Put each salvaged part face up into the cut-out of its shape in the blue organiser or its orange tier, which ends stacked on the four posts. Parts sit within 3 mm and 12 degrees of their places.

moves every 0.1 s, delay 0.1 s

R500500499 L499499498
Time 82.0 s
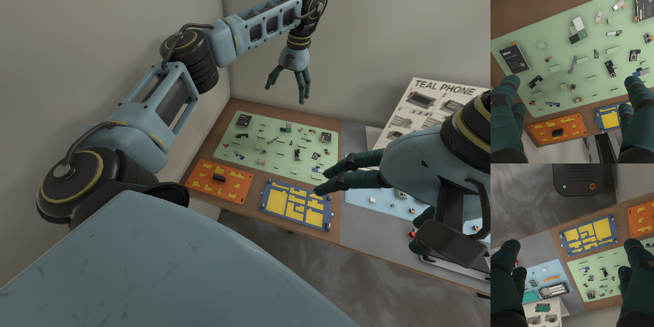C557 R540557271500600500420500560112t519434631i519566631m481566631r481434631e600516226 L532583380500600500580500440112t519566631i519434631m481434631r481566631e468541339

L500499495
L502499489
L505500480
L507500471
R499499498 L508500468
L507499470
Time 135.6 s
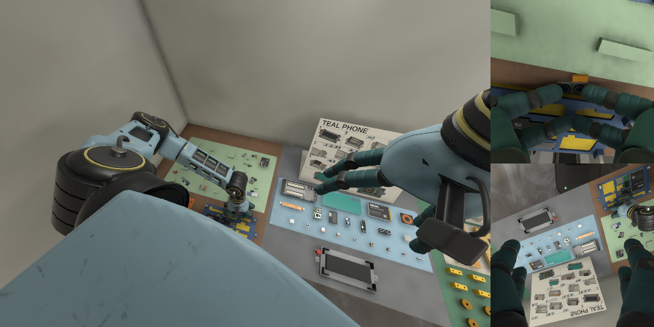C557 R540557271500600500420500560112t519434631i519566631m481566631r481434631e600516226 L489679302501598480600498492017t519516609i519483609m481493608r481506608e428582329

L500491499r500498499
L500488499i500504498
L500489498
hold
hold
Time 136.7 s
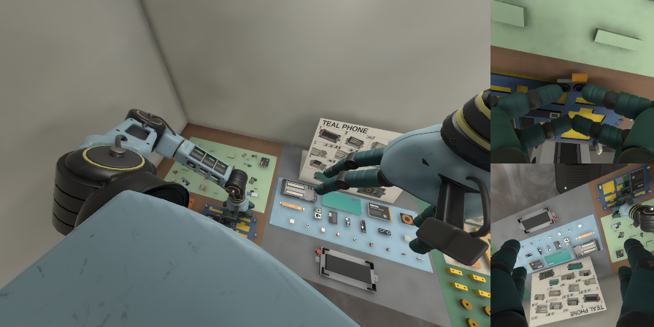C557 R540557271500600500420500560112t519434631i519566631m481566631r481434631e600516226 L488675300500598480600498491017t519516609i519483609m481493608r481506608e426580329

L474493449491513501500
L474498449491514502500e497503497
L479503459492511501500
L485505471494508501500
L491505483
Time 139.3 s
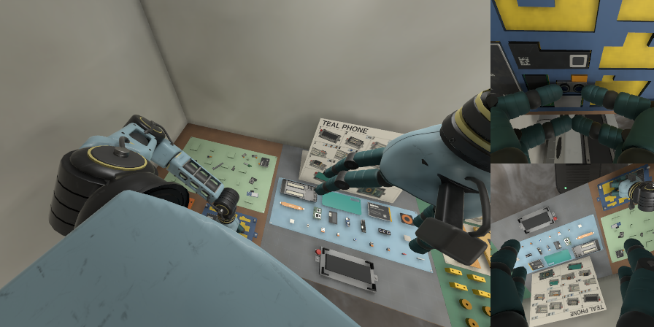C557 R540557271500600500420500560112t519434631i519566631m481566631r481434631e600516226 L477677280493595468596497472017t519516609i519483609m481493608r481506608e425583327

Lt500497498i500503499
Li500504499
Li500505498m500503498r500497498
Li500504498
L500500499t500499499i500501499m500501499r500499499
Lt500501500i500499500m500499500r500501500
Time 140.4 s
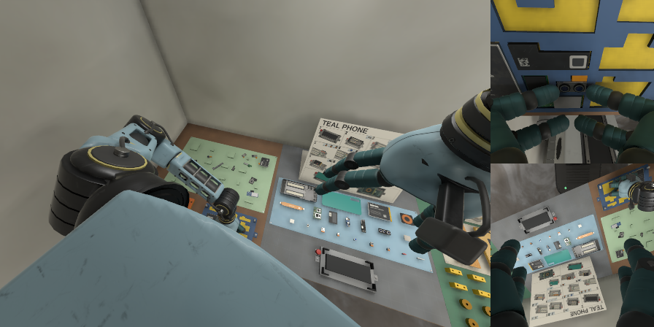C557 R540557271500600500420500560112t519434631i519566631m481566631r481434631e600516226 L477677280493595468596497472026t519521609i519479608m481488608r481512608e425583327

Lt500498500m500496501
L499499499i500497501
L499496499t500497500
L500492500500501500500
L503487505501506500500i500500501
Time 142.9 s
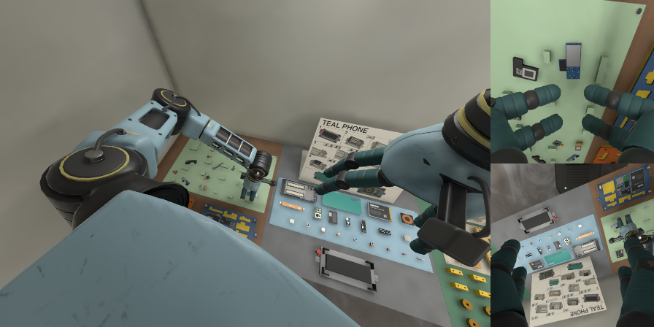C557 R540556271500600500420500560112t519434631i519566631m481566631r481434631e600516226 L499666326483598504478500402021t519518609i519482609m481482609r481518609e445571338

L506520497500500499500
L507525497
L507526497
L505524498
L502519498
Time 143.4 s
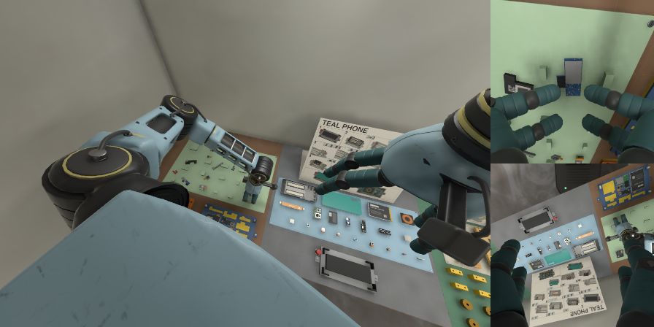C557 R540556271500600500420500560112t519434631i519566631m481566631r481434631e600516226 L501674325483598504478500402021t519518609i519482609m481482609r481518609e449575337

L500514499t500495500i500505500m500505500r500495500
L499508499
L500505499m500505500r500495500
L500502499t500495500i500505500m500505500r500495500
L500501499500499500500t500495500i500505500m500505500r500495500
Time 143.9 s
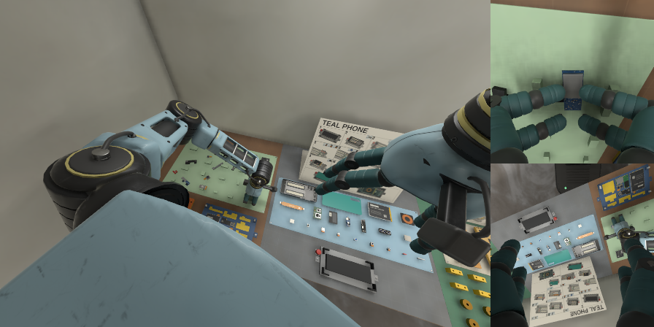C557 R540556271500600500420500560112t519434631i519566631m481566631r481434631e600516226 L501679325483599504478500402011t519514609i519486609m481487609r481514609e451578335

Lt500495500m500505500r500495500
Lt500500501i500500501m500505500r500495500
Lt500500499m500505500r500495500
Lt500499499i500501499m500501500r500499500
Lt500497498i500504497m500502498r500498498
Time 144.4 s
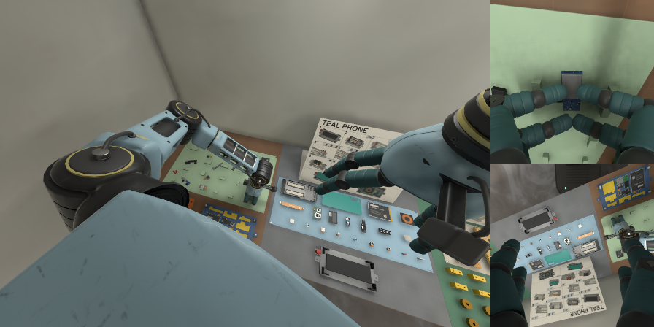C557 R540556271500600500420500560112t519434631i519566631m481566631r481434631e600516226 L501679325483599504479500402008t519512609i519487609m481493609r481507609e451578335

Lt500495497i500507496m500504496r500496496
L499498499t500494497i500508495m500506495r500494495
L499496500
L499491500t500494496
L500487499
L500488499
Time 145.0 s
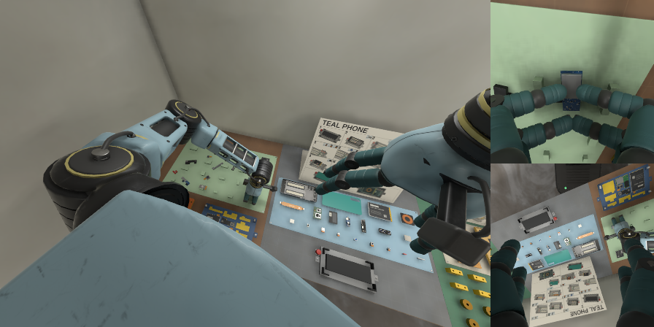C557 R540556271500600500420500560112t519434631i519566631m481566631r481434631e600516226 L501677325483599504479500402008t519511609i519487610m481494608r481506608e450578335

hold
hold
hold
hold
L497496492500501500500
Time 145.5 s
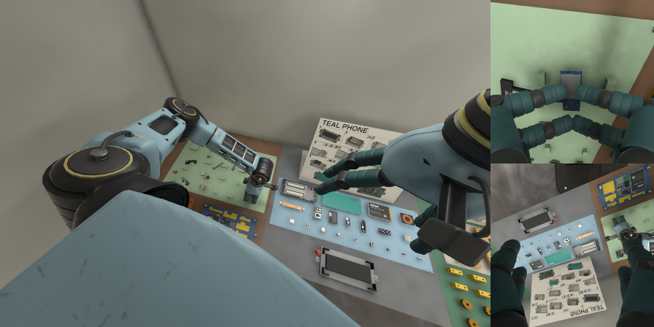C557 R540556271500600500420500560112t519434631i519566631m481566631r481434631e600516226 L501675325483599504479500402008t519511609i519487610m481494608r481506608e450576336

L495493482
L490491466501503500500
L485491450502504500500
L480493435502505500500
L478496427503505500500
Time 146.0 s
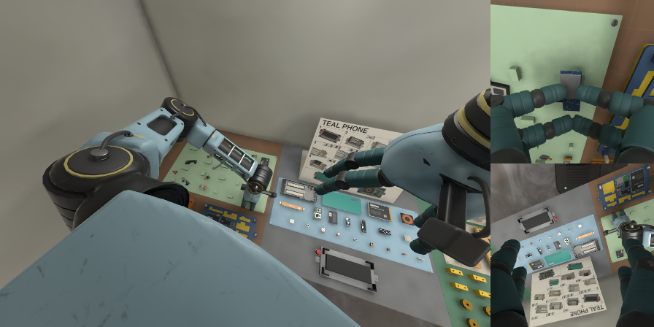C557 R540556271500600500420500560112t519434631i519566631m481566631r481434631e600516226 L498673315484598506476501403008t519511609i519487610m481494608r481506608e448576336

L479500429502505500500
L482503437502504500500
L487505453t500495497i500509493
L491506468500502500500
L495505482
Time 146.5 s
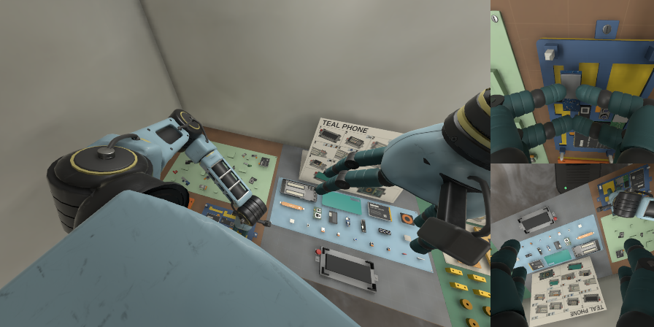C557 R540556271500600500420500560112t519434631i519566631m481566631r481434631e600516226 L491673292484598509470504405008t519511609i519487610m481494608r481506608e450583333

hold
hold
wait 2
L499504499501500499500
L498508499501500498500
L498510499
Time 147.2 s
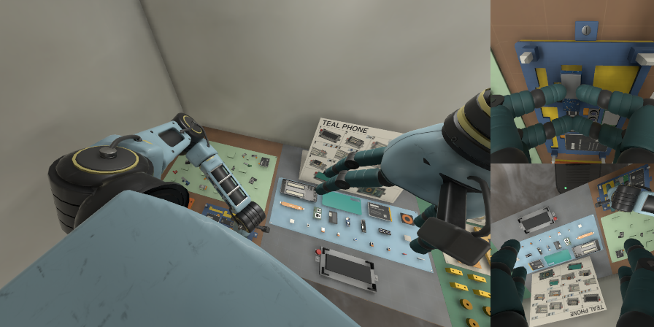C557 R540556271500600500420500560112t519434631i519566631m481566631r481434631e600516226 L490674289484598509470504405008t519511609i519487610m481494608r481506608e451585331

L499509499
L500507499
L500505499
hold
L499502499
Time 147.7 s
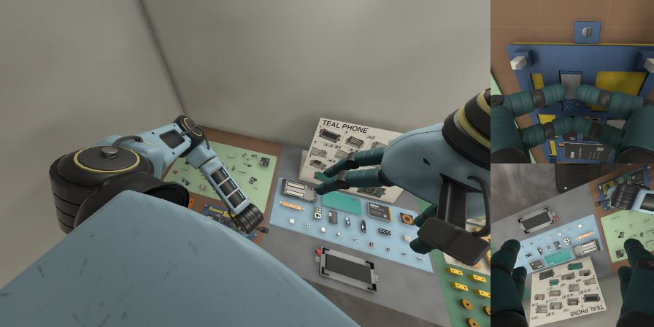C557 R540556271500600500420500560112t519434631i519566631m481566631r481434631e600516226 L490678289486598510470505405008t519511609i519487610m481494608r481506608e451587331

L499501499t500496498i500510492
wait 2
Lt500498499i500505496m500502498r500498498
L499500499t500499500i500499500m500501500r500501500
Lt500502500i500498500m500498500r500502500
Lt500505500i500495500m500496500r500504500
Lt500508500i500493500m500490500r500508500
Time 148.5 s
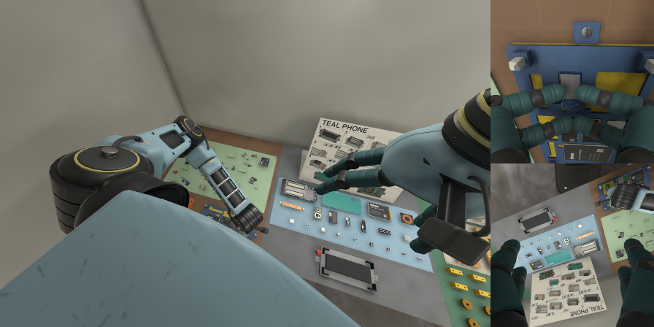C557 R540556271500600500420500560112t519434631i519566631m481566631r481434631e600516226 L490678289486599510470505405009t519511608i519486610m481493608r481508608e451587331

Lt500509501i500493500r500508501
Lt500507501i500494500m500492501r500507501
Lt500505502i500496500m500496501
L500499499i500501500
L500496499t500503502i500504500
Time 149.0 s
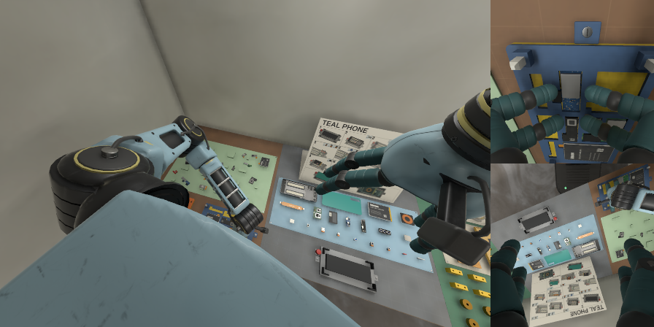C557 R540556271500600500420500560112t519434631i519566631m481566631r481434631e600516226 L490678289486599510470505405025t519519608i519478609m481484609r481516609e451587331

L500492500501499500500t500510502i500497500m500492501r500508501
L502488507500495500500t500515504i500492503m500489503r500511503
L506484516500490500500t500507503i500492503
L513483534500480500500t500502501
L519483550499470500500
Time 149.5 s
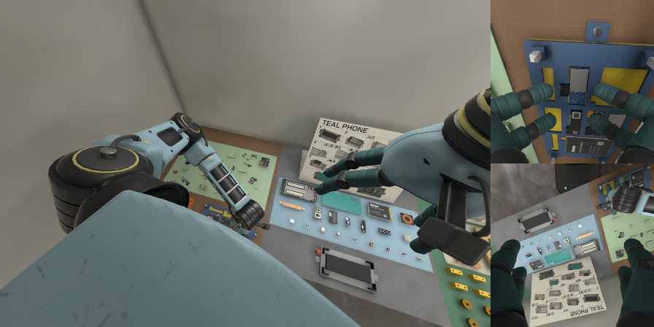C557 R540556271500600500420500560112t519434631i519566631m481566631r481434631e600516226 L491674291485599509475505403039t519529613i519474612m481474611r481526611e450585332

L525484566499460500500t500499499
L529483575499454500500
L531484580498450500500e498482508
L532484582499449499500
L532485583499449499500
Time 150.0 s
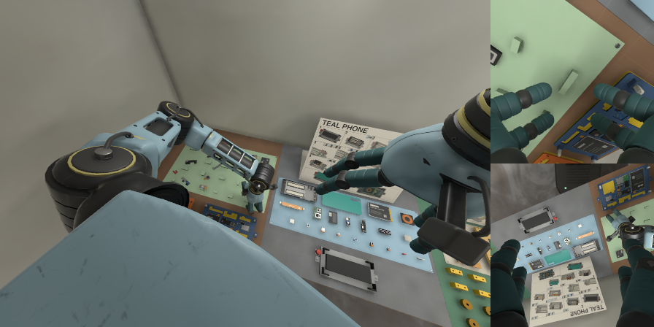C557 R540556271500600500420500560112t519434631i519566631m481566631r481434631e600516226 L501669317483598498529503404038t519527612i519473612m481473612r481528612e446578335

L532487583499449499500
L531489581499450498500
L529491577499452498500
L525493568500458498500
L521494556500465499500
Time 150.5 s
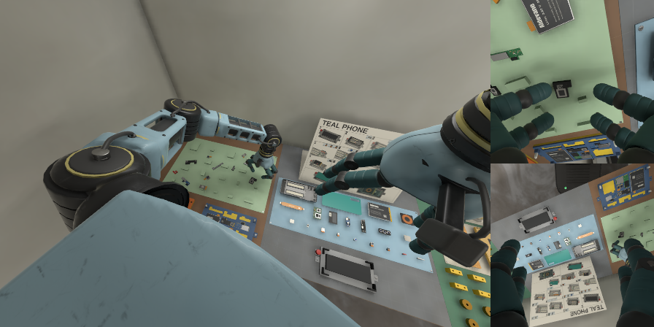C557 R540557271500600500420500560112t519434631i519566631m481566631r481434631e600516226 L513665348489598486582501443038t519527612i519473612m481473612r481528612e452576336

L515498541501474499500
L510501527501483499500
L505502514502491500500
L502501506502496500500
hold
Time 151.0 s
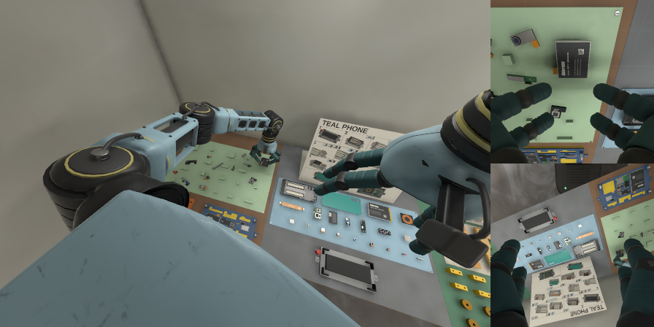C557 R540557271500600500420500560112t519434631i519566631m481566631r481434631e600516226 L519664362495598483595500470038t519527612i519473612m481473612r481528612e462577334

hold
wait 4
L499499498
hold
hold
hold
